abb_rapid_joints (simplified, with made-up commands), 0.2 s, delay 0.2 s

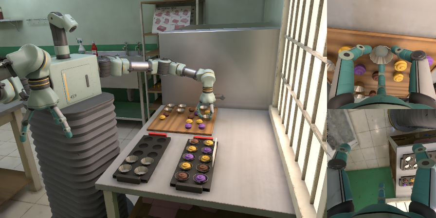R joints 114 69 -87 130 -114 131 127, 331 -320 279, 0 0 -100, 37 93 0, 142, tips 0 -82 147, 71 41 147, -71 41 147. L joints 77 60 -88 57 -119 95 -69, 520 562 37, 0 0 -100, 79 -61 0, 52, tips 0 33 147, 29 -17 146, -31 -17 147. Torso joints 338. Base. Camera 1075 -744 623, -52 78 -35, 84 54 -5
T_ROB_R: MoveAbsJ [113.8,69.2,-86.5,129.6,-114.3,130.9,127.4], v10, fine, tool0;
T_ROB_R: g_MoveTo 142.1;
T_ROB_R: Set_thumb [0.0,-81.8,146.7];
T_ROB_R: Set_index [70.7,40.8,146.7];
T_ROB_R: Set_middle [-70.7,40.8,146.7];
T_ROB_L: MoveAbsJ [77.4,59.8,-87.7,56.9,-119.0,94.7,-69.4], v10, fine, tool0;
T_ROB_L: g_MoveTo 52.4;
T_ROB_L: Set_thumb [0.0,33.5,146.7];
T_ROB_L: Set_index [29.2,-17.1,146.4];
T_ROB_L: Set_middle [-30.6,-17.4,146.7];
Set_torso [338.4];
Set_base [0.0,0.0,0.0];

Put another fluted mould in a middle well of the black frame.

T_ROB_L: MoveAbsJ [81.6,61.6,-88.8,61.7,-121.0,99.2,-68.2], v150, fine, tool0;
T_ROB_L: g_MoveTo 37.5;
T_ROB_L: Set_thumb [0.0,28.7,145.3];
T_ROB_L: Set_index [23.2,-13.6,144.5];
T_ROB_L: Set_middle [-24.9,-13.8,145.2];
Set_base [0.1,0.0,0.0];
